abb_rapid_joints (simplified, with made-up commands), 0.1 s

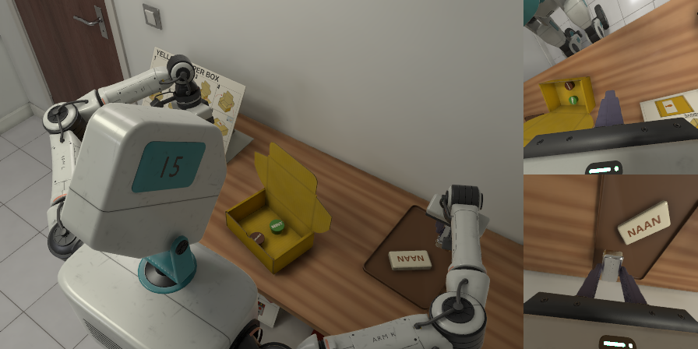R joints 106 47 -110 68 -86 63 -157, 669 -385 85, 43 -2 -90, 4 100 0, 43. L joints 110 53 -93 87 -65 98 -159, 476 265 162, -7 -23 -97, 27 93 -24, 0. Torso joints 222. Base. Camera -214 -386 1064, 58 38 -72, 56 -83 0
T_ROB_R: MoveAbsJ [106.4,47.1,-110.3,67.5,-86.1,63.3,-157.2], v10, fine, tool0;
T_ROB_R: g_MoveTo 43.1;
T_ROB_L: MoveAbsJ [109.6,52.6,-93.2,86.6,-65.4,98.2,-158.7], v10, fine, tool0;
T_ROB_L: g_MoveTo 0.0;
Set_torso [222.4];
Set_base [0.0,0.0,0.0];

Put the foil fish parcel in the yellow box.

T_ROB_R: MoveAbsJ [111.3,51.7,-111.8,82.7,-91.1,66.2,-143.7], v800, fine, tool0;
T_ROB_R: g_MoveTo 41.6;
